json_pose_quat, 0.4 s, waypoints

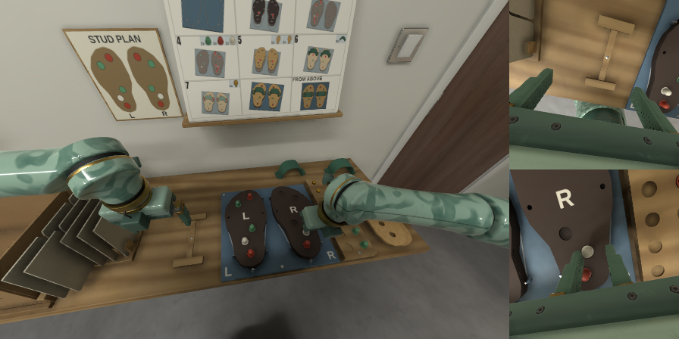R 424 -169 57, 26 4 -96, 14 -99 0, 32. L 386 222 138, 14 1 -99, 15 -99 1, 110. Base. Head 0 43. Camera 176 0 508, 74 0 -68, 0 -100 0
{"right": {"position": [0.424, -0.169, 0.057], "rotation": [0.009, -0.989, -0.067, -0.134], "gripper": 0.032}, "left": {"position": [0.386, 0.222, 0.138], "rotation": [0.000, -0.995, -0.073, -0.072], "gripper": 0.110}, "base": [0.000, 0.000, 0.000], "head": [0.000, 0.743]}

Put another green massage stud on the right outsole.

{"right": {"position": [0.428, -0.290, 0.061], "rotation": [0.010, -0.989, -0.071, -0.129]}, "head": [-0.002, 0.743]}
